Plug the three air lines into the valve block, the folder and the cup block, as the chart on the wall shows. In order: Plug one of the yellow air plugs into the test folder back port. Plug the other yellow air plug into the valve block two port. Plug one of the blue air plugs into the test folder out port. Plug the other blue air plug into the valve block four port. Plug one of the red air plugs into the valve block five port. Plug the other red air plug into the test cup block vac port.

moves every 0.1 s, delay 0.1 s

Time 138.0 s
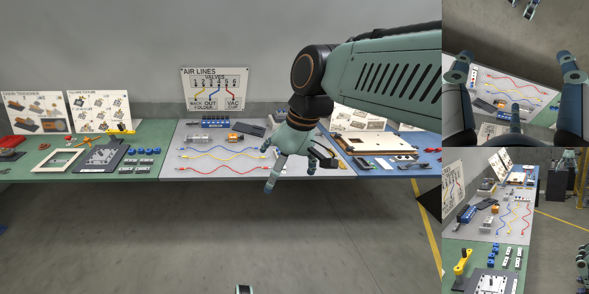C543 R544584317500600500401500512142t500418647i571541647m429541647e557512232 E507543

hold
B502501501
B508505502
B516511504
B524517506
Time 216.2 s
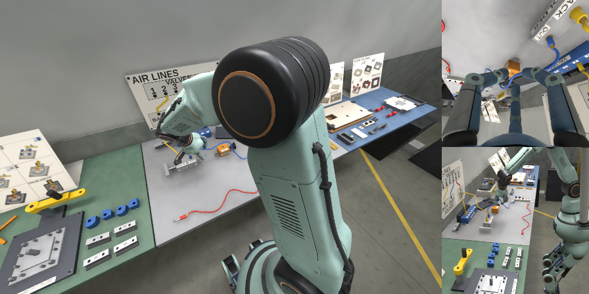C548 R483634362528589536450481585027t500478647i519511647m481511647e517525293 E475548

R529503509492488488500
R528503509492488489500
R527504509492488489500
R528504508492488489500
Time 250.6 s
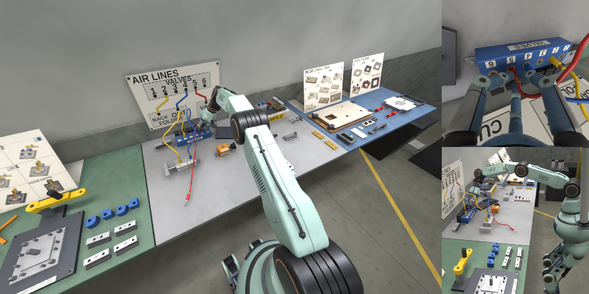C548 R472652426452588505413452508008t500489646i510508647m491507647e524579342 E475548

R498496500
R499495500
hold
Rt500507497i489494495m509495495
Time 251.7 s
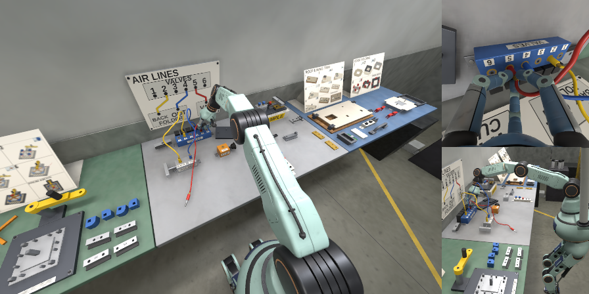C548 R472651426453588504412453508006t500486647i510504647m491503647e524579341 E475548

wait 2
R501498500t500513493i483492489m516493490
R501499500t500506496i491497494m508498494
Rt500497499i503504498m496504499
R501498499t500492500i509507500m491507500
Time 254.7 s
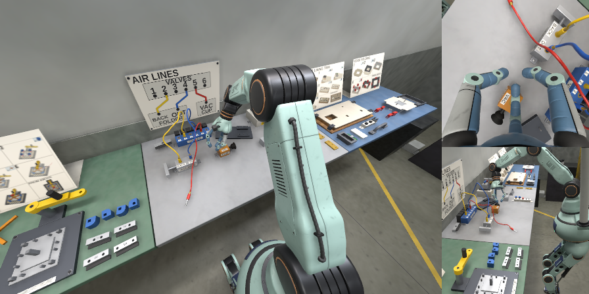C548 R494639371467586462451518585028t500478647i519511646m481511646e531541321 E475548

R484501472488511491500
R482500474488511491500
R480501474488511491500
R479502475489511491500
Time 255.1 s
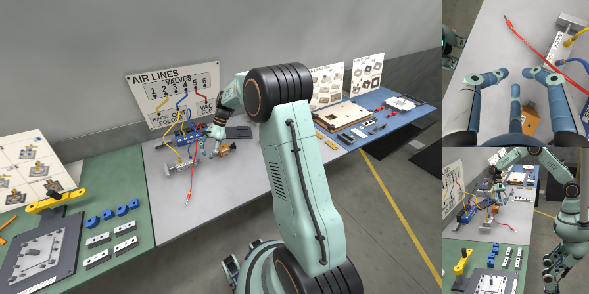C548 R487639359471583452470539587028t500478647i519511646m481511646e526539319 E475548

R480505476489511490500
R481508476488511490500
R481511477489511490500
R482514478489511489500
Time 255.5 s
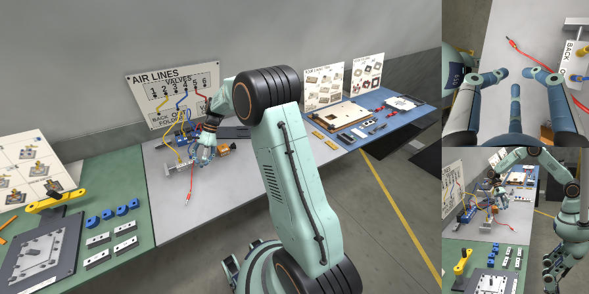C548 R478642348474578443492557582028t500478647i519511646m481511646e521542318 E475548

R484520480489511489500
R485524483490510489500
R487526485492508490500
R489523487494506493500
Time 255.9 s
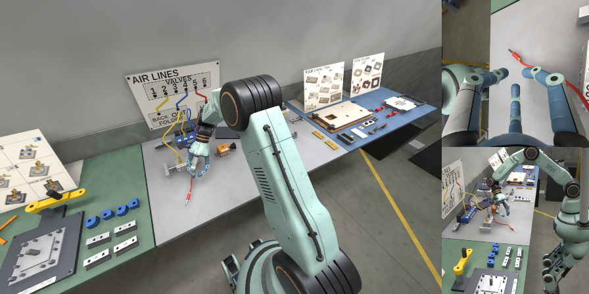C548 R471651339478573435515569571028t500478647i519511646m481511646e514549321 E475548

R494514492
R498504497499501499500
hold
R500500500
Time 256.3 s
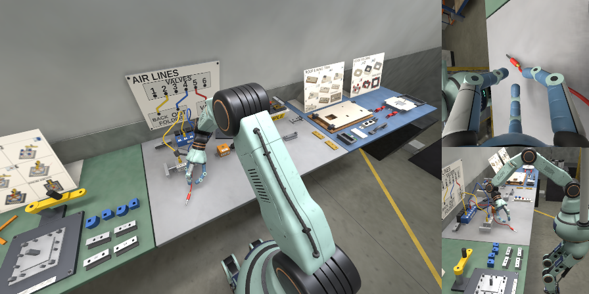C548 R469656336479571433522571568028t500478647i519511646m481511646e513551323 E475548

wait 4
R499502500
hold
R500501500
hold
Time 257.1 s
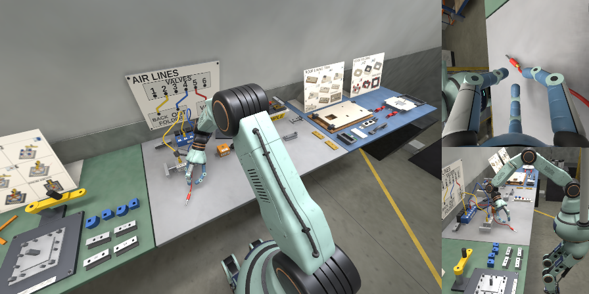C548 R469656336479571433521571568028t500478647i519511646m481511646e512551323 E475548

hold
R496506487502501499500
R491512474504503499500
R491515473505503499500
R494516479505502499500
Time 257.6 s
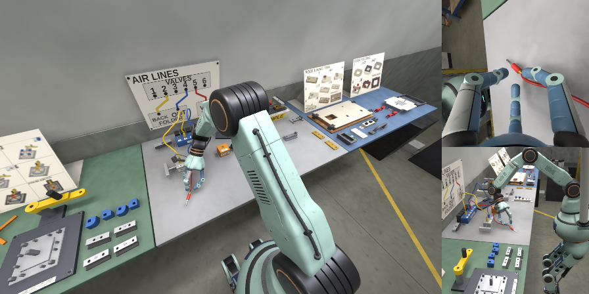C548 R466661328478574437524567570028t500478647i519511646m481511646e511548319 E475548

R496517487503502499500
R498516494
R499513497
R499509498
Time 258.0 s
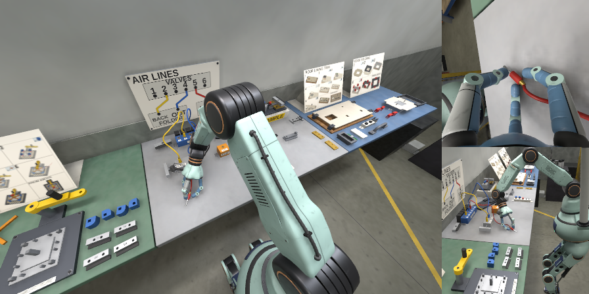C548 R465667324478576439526565571025t500478647i518508645m482508645e508550319 E475548

R500507498
Ri501505502m498505502
Ri502506503m497507503
Ri502507503m496508503
Ri502508504m496509504
Ri503509504m496510504
Rt500503500i489498501m510498501
R499505498i480493489m519493489
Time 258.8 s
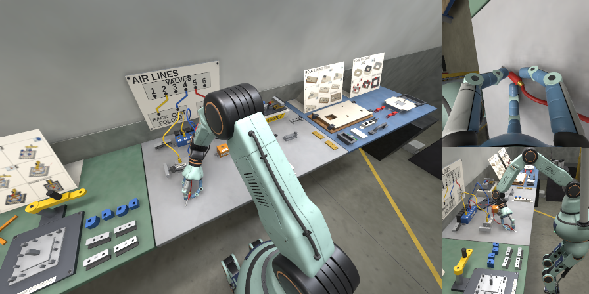C548 R465668324477576439526565571023t500478646i517506645m483506645e508550319 E475548

Ri482494489
Ri487499491m513498491
Rt500502500i487501493m513500493
hold
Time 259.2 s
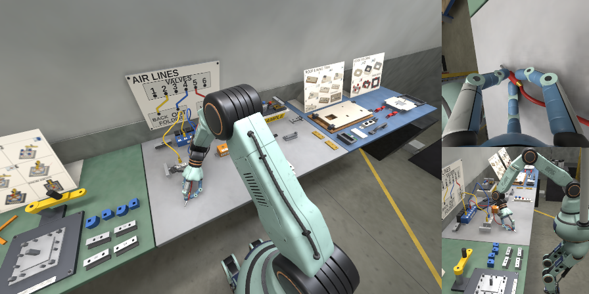C548 R465669323477576439526565571013t500481647i512502643m488502642e508550319 E475548

Rt500503501
Rt500503500
R500501501501500500500
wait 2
R500499501
R500495501
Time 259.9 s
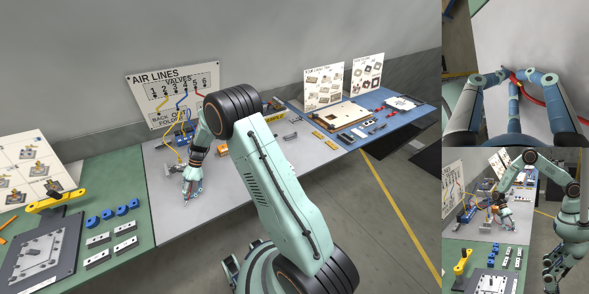C548 R465668324477576439526565571013t500482647i512503643m488503643e508550319 E475548

R500490500
R500485500t500498499
R501480500t500496499
R501478500t500495499
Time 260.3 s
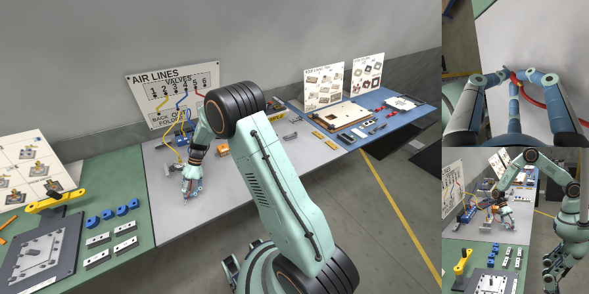C548 R465663324477576440526564572013t500481646i512503643m488504643e510546316 E475548

R500486499
Rt500500501
Rt500502501
R500500501
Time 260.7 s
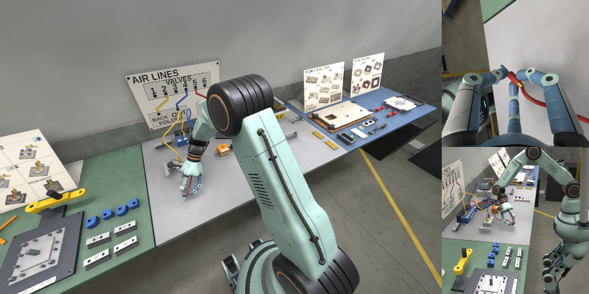C548 R465658323477576440526564572016t500478646i512503643m488503643e511544315 E475548

hold
hold
hold
R500489500503500499500
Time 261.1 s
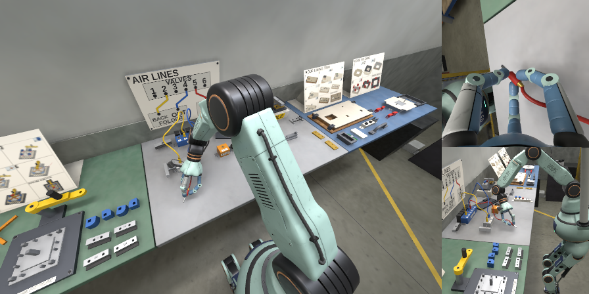C548 R465658324477576440526565572015t500479647i512503643m488504643e511544315 E475548

R501478501506501497500
R505473506511501495500
R508472513514501494500
R511474519516501493500
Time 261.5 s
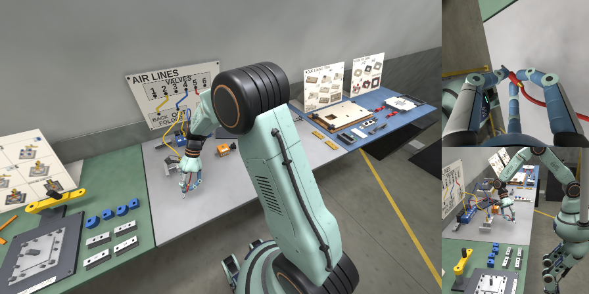C548 R467648327482586452531551580015t500479647i512503643m488504643e515533306 E475548

R514478524517502493500
R516483526517502493500
R517487527516501493500
R517491528517501493500
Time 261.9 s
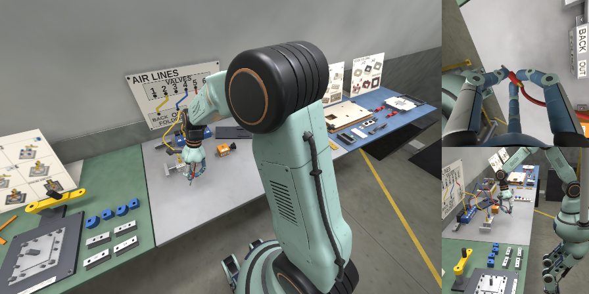C548 R474640339490596475537527589015t500479647i512503643m488504643e521526298 E475548

R517495529517502493500
R517497530517502493500
R518499530518502493500
R518500529518502493500
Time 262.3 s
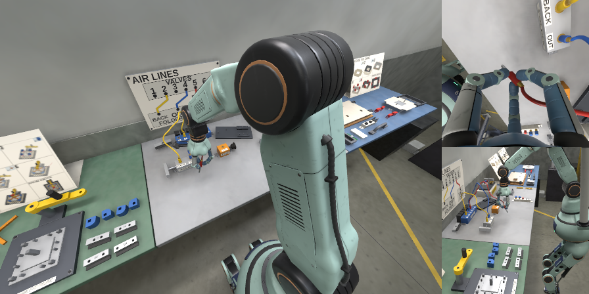C548 R482639352499600500541500591015t500479647i512503643m488504643e523524295 E475548

R518500529518502493500
R518501529518502493500
R518501530518501493500
R517502530518501494500
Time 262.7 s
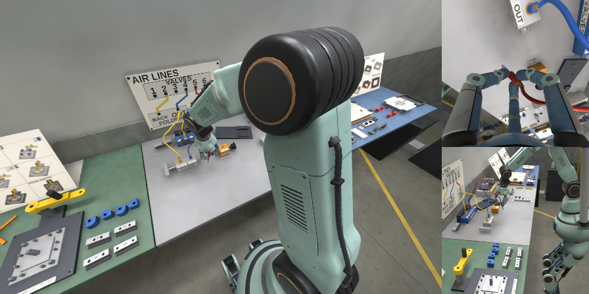C548 R490639366509596526542472586015t500479647i512503643m488504643e524523295 E475548

R518503529518502494500
R518503529518502494500
R518504530518502494500
R517506529517501495500
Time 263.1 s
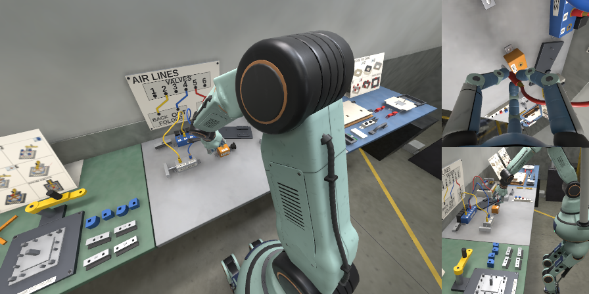C548 R498639380518585549541448575015t500479647i512503643m488504643e523525297 E475548

R516508527515501495500
R514508524511501496500
R512506520507500498500
R507504511504500499500
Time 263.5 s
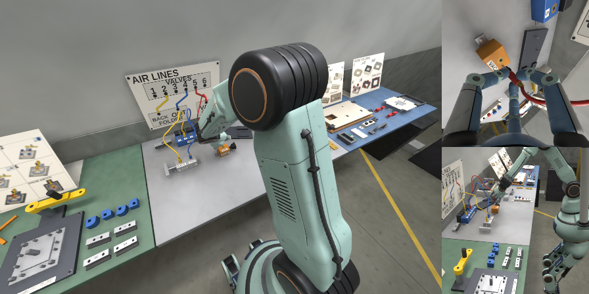C548 R504642390523575562539435565015t500479647i512503643m488504643e521529303 E475548

R502502503
hold
hold
hold
R500505499
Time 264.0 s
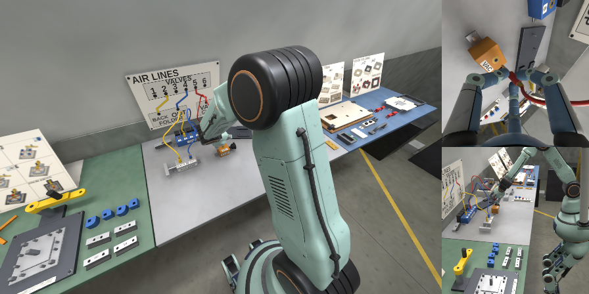C548 R505643391523574563538433564015t500479647i512503643m488504643e521529304 E475548

R500510498
R499511498
R499509499
R500506500
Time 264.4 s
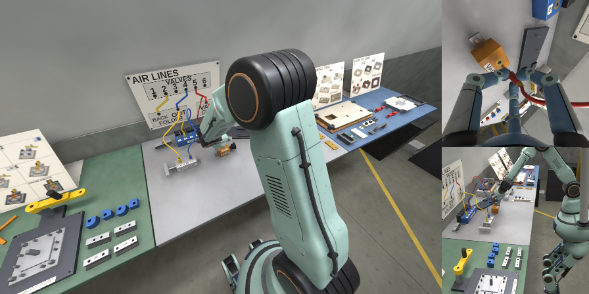C548 R505646391523574563538433564015t500479647i512503643m488504643e519531306 E475548

R500505500
R500504500
R500504500
hold
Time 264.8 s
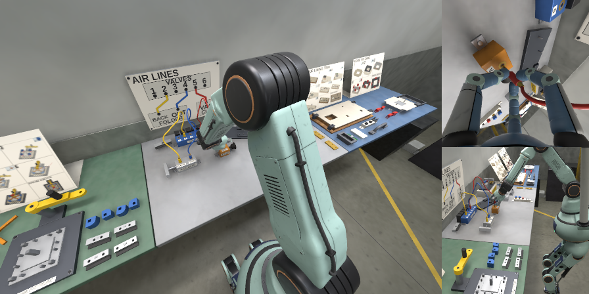C548 R505648391523574563538433564015t500479647i512503643m488504643e519532307 E475548

hold
hold
hold
R499502500
R499504500499500499500
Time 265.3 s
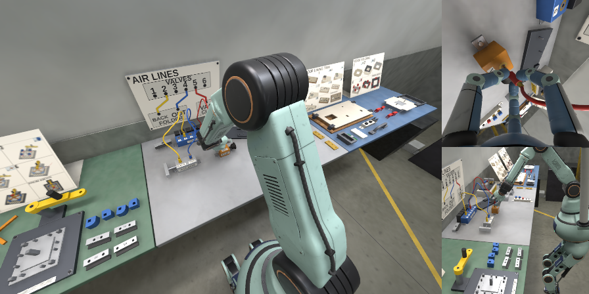C548 R505649391523574563538433564015t500479647i512503643m488504643e518533307 E475548

R500505500
R500506500
R500507500
R500507500
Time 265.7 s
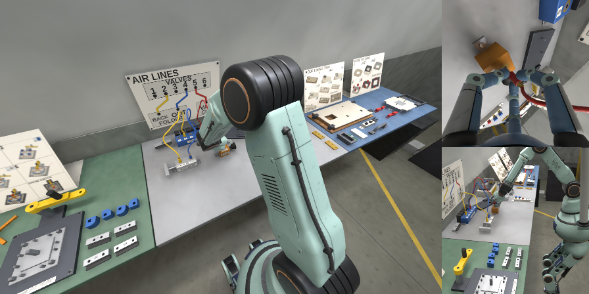C548 R505651391524574563538433564015t500479647i512504643m488504643e517534308 E475548

hold
hold
hold
R501501500494498501500t500502499i504505503m495505503
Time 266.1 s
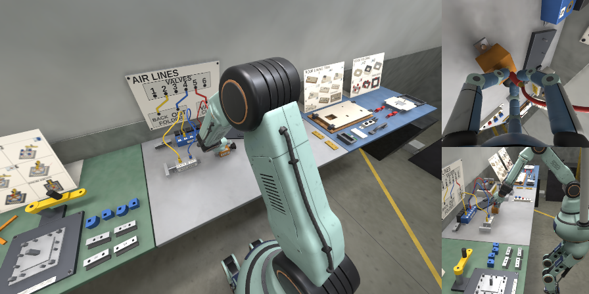C548 R505652391524574563538433564015t500479647i512504643m488505643e517535309 E475548

R501500500488496501500t500506498i499503502m500502502
R501494501487495501500t500510496i493498498m506498498
R501488501487495501500t500514494i485492492m514493493
R501487501487495502500t500496502i503503502m497503502
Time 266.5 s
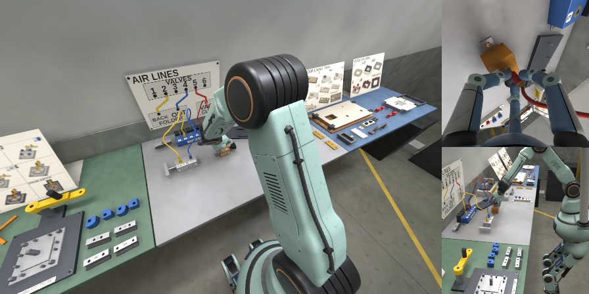C548 R505651390519583552534445576012t500486644i513506645m487506644e521532308 E475548

R500490501488495502500t500493503i505505503m496505503
R500494500492496501500t500491504i505507503m495506504
Rt500496501i503504501m497503501
Rt500500499i501500500m499500500
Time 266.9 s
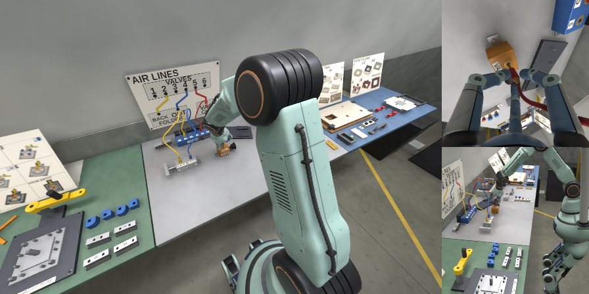C548 R505648391515590541530457585023t500480647i517510647m483510647e523531308 E475548

Rt500501499i499499499m501499499
Rt500501500
Ri499499500
hold
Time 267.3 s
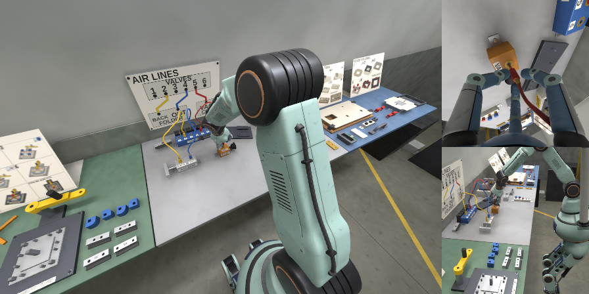C548 R505648391515590541530457585022t500481647i516510646m484510647e523531308 E475548

Rt500505500i496498500m504497500
R502499501i496497500
R502498502t500505500i495497500m504497500
Rt500505500i496497500m505498500
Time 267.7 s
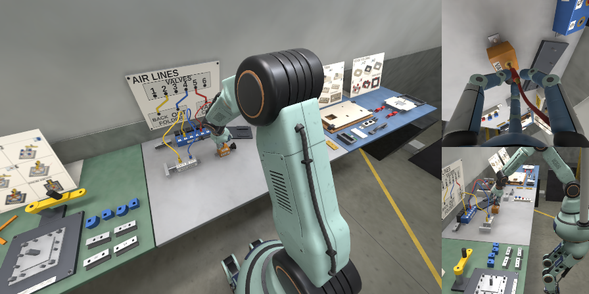C548 R505647391515590541530457585014t500485647i513508647m487507647e524531308 E475548

R500501501t500505500i495497500m505498500
R500504500t500501499i498499499m501500499
R501507500t500506497i491495496m508495496
R501509500t500511494i485491491m514491491
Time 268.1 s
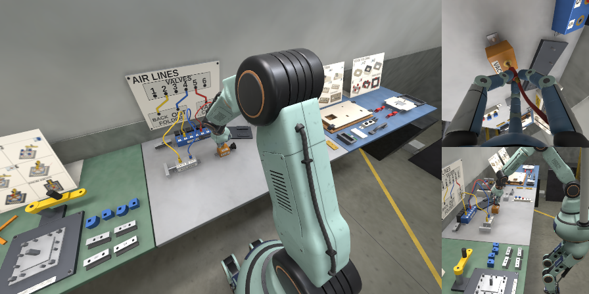C548 R505648391515590541530457585011t500488647i512507648m488508647e523532308 E475548

R500509500t500515493i481488488m519488489
R500511500
R501511501
R501510501
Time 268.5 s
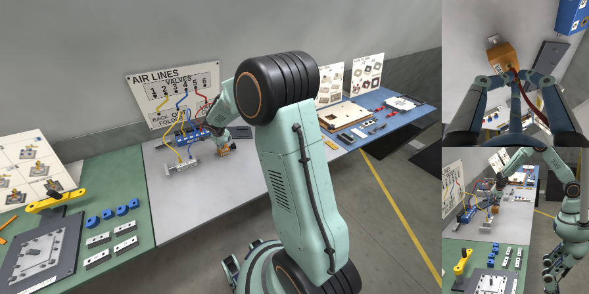C548 R505650391515590541530457585008t500490646i512507647m489507647e523532310 E475548

R501512501
R501514501
R501514502
hold
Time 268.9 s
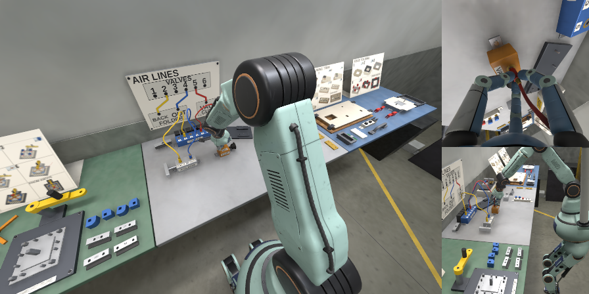C548 R505652391515590541530456585008t500490646i512507647m490508647e522534311 E475548

hold
hold
R501500501
R501496501
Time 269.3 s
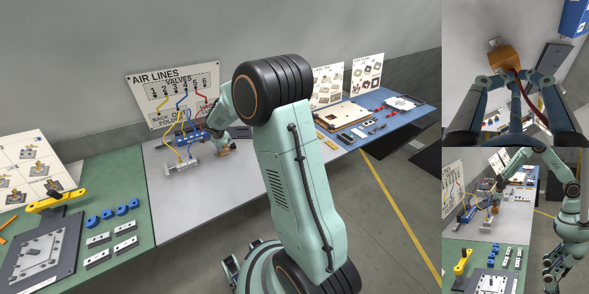C548 R505652391515590541530457585008t500490646i512506647m490507647e522534311 E475548

R501496501
Rt500513493i482491489m516490490
Rt500509495i487494493m510494494
Rt500507497i491496496m507496496
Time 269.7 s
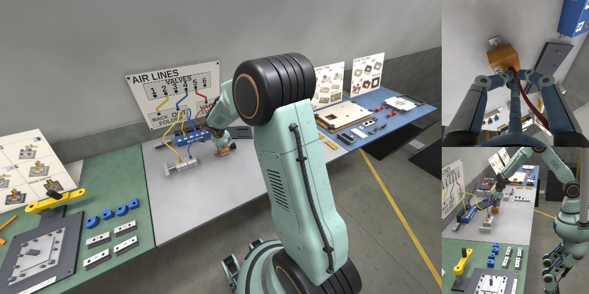C548 R505652391515590540530457585007t500488647i511505647m491505646e523533310 E475548

hold
R501497500
R501497500
R501497500t500509496i490496495m508496496
Rt500510495i489495494m509495495
Rt500511495i487495493m510495494
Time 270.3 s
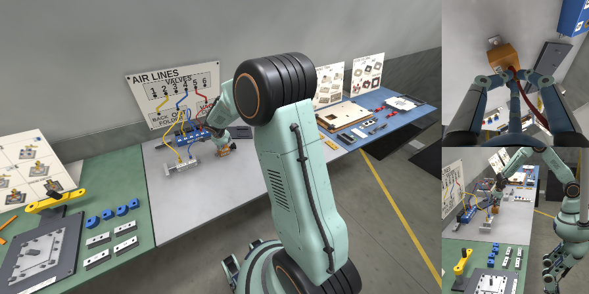C548 R505651391515590540530457585007t500487648i511504647m491504646e523533310 E475548

Rt500512494i486494492m511494493
Rm512494493
Rt500507496i492497495m506498496
R500498500t500497498i502503498m496503499
Rt500490499i509507500m490507500
Rt500489499i510508500m489508500
Rm490508501
Rt500497500m495503500
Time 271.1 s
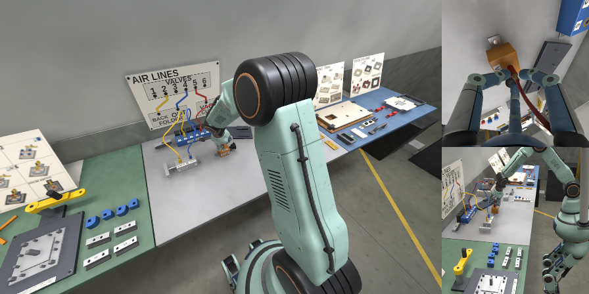C548 R505651391515590541530457585026t500478646i518510646m482510646e523533310 E475548

Ri501501500m499501500
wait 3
R500499500
R500496499
R498489495
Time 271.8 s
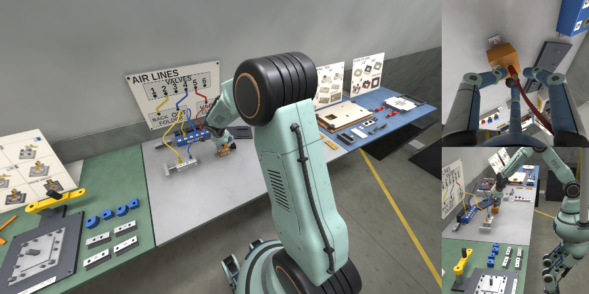C548 R505651391515590540530457585031t500476646i521512646m480512646e523532309 E475548

R497482491
R497475485
R498470478
R500467469
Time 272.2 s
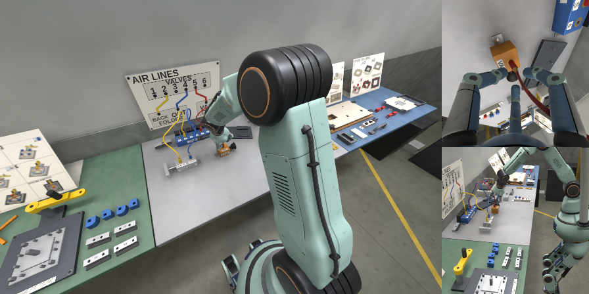C548 R504641386515590541530457585031t500476646i521512646m480512646e526526300 E475548

R503468462
R508471459
R513475459
R515479461
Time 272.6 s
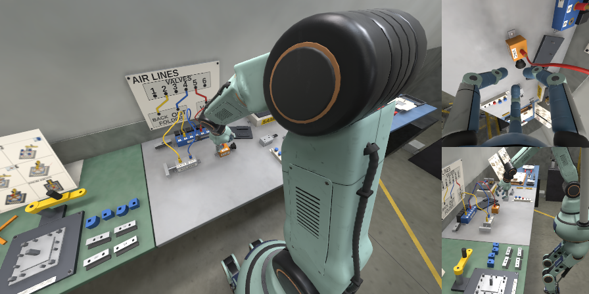C548 R506628370514590541530456585031t500476646i520512646m480512646e534516283 E475548

R516483464
R514486470
R511488476
R506494486
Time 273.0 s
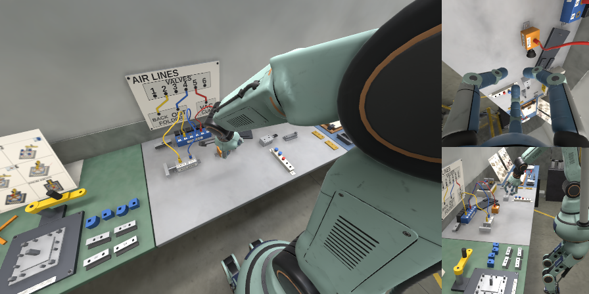C548 R512621355514590541530456585031t500476646i520512646m480512646e542511269 E475548

R502499495
hold
R500500501
hold
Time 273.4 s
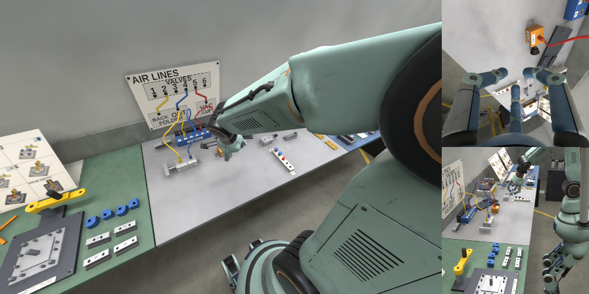C548 R514620352515590541530457585031t500476646i520512646m480512646e543511268 E475548

hold
hold
hold
hold
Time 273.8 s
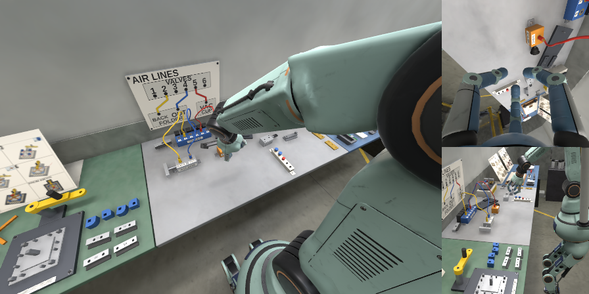C548 R514620353515590540530457585031t500476646i520512646m480512646e543511268 E475548

hold
hold
hold
hold
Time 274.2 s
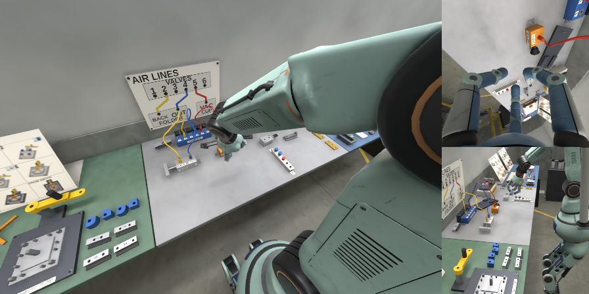C548 R514620353515590540530457585031t500476646i520512646m480512646e543511268 E475548

done
